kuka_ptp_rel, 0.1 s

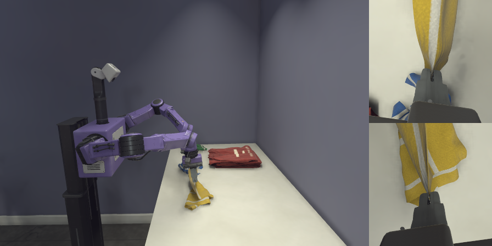R joints 109 38 69 97 -54 -91 -7, 541 -151 926, 11 0 -99, 99 -1 11, 2. L joints 117 30 57 100 -52 -78 -8, 523 115 908, 11 -1 -99, -99 1 -11, 2. Torso joints 701. Base. Camera 528 -1280 1456, -2 98 -21, 100 2 -3

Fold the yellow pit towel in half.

R: PTP_REL {A1 2.18, A2 1.15, A3 0.41, A4 1.43, A5 1.78, A6 -1.69, A7 0.84}
R: GRIP(0.0)
L: PTP_REL {A1 2.28, A2 0.36, A3 0.61, A4 1.10, A5 1.39, A6 -1.29, A7 1.05}
L: GRIP(2.1)
